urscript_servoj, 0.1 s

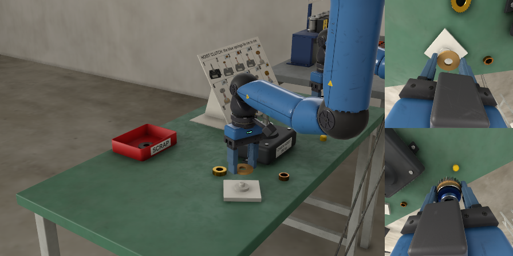R joints -3 11 88 0 -100 2, 507 -196 131, 0 0 -100, 1 -100 0, 57. L joints 1 -7 100 0 -93 -1, 389 220 76, 0 0 -100, 0 -100 0, 55. Torso joints 842. Base. Camera -528 917 650, 80 -47 -37, -51 -86 -1
servoj([-0.0463, 0.1994, 1.5385, -0.0011, -1.7374, 0.0392]) # right
rq_move(99) # right
servoj([0.0117, -0.1304, 1.7482, -0.0009, -1.6187, -0.0141]) # left
rq_move(107) # left
set_torso([0.842])
set_base([0.000, 0.000, 0.0000])

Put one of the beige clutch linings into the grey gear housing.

servoj([-0.0464, 0.2000, 1.5415, -0.0011, -1.7406, 0.0393]) # right
rq_move(126) # right
servoj([-0.0590, -0.0769, 1.8072, 0.0013, -1.7347, 0.0564]) # left
rq_move(133) # left
set_base([0.000, 0.000, 0.0001])
